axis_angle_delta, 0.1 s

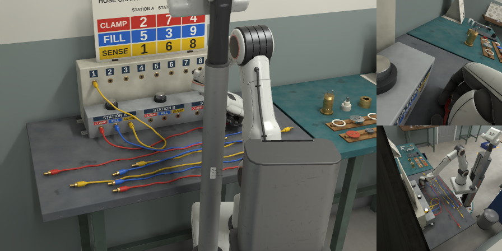R 640 31 -2, 27 8 -96, 31 -95 1, 12, tips 25 43 154, 25 90 157, 9 62 106, -14 57 94, -31 55 85. Base. Camera -1028 272 926, 87 -5 -49, -5 -100 2

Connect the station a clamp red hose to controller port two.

position: -1.2 -0.4 1.4; rotation: -0.08 0.89 -0.46 0.2; gripper: 1.2; thumb: 0.0 0.0 0.0; index: 0.0 0.0 0.0; middle: 0.0 0.0 -0.1; ring: 0.0 0.0 0.0; little: 0.0 0.0 0.0
base: 0.0 0.0 0.0
